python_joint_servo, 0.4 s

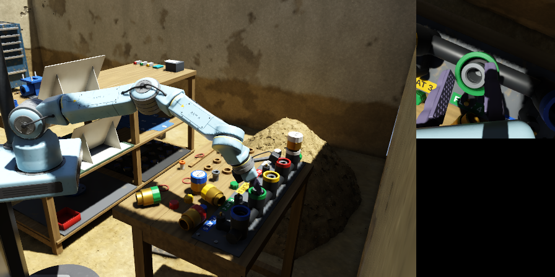R joints 11 74 -59 56 -76 -64 -41, 738 -384 108, 52 -12 -85, -21 -98 1, 39. Torso joints 582. Base. Camera 341 -1201 674, 25 88 -41, 97 -26 3
arm.servo_j([0.188, 1.299, -1.038, 0.973, -1.331, -1.116, -0.711])
arm.gripper.move(0.039)
torso.move(0.582)
base.move(0.000, 0.000, 0.000)

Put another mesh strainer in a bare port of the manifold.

arm.servo_j([0.185, 1.265, -1.044, 0.979, -1.351, -1.141, -0.687])
